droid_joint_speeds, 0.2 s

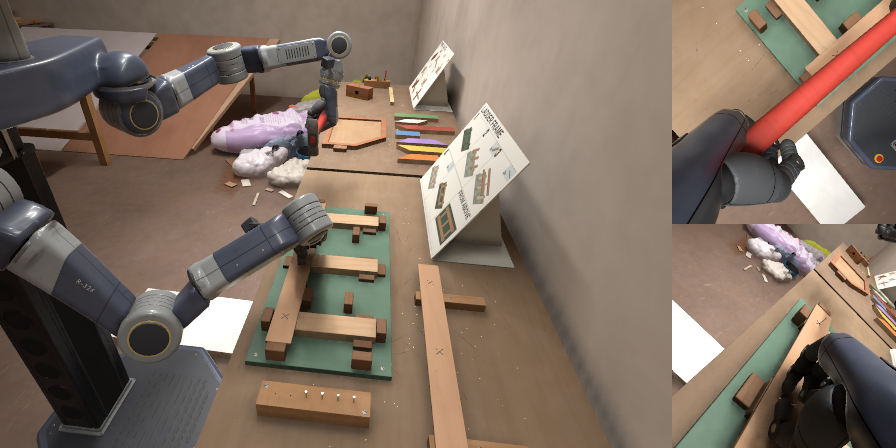R joints -5 48 -24 70 61 -94 -60, 486 74 33, -2 14 -99, -17 98 14, 0, tips 18 37 105, 18 59 108, 6 44 70, -10 41 63, -22 40 57. L joints 58 101 -86 49 107 -114 -9, 435 434 193, -75 -12 -65, -65 21 73, 0, tips 35 -65 102, 21 -42 64, 5 -40 64, -9 -37 60, -22 -34 57. Torso joints 458. Base. Camera 616 -606 573, -7 83 -55, 99 10 3

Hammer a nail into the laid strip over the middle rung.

[0.00, 0.00, 0.00, 0.00, 0.00, 0.00, 0.00, 0.96, 0.000, -0.006, -0.001, 0.000, 0.000, 0.000, 0.001, -0.001, 0.008, 0.001, 0.002, 0.008, 0.000, 0.000, 0.000, 0.00, 0.00, 0.00, 0.00, 0.00, 0.00, 0.00, 1.00, 0.000, 0.000, 0.000, 0.000, 0.000, 0.000, 0.000, 0.000, 0.000, 0.000, 0.000, 0.000, 0.000, 0.000, 0.000, 0.000, 0.000, 0.000, 0.00]
